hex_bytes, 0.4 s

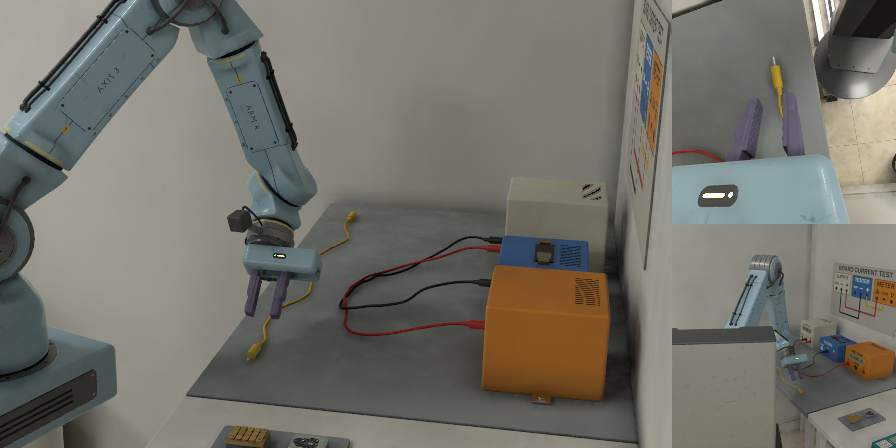R -104 563 1411, -17 71 -69, -97 -1 23, 24. Base. Camera 1417, 0 30 95, 100 -1 0

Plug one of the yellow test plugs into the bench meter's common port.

7EB7DB9968168017EEA99800800800
